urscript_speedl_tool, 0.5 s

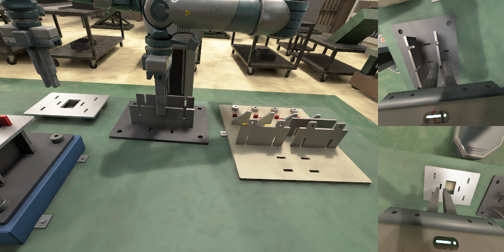R -435 267 561, 0 100 0, 100 0 0, 13. L -66 293 478, 0 100 0, -4 0 -100, 18. Camera 358, 4 60 80, 100 -6 0

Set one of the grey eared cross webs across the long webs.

speedl(in_tool([0.000, 0.000, 0.000, 0.00, 0.00, 0.00]), a=5) # right
rq_move(230) # right
speedl(in_tool([0.176, 0.036, -0.082, 0.00, 0.00, -0.02]), a=5) # left
rq_move(199) # left
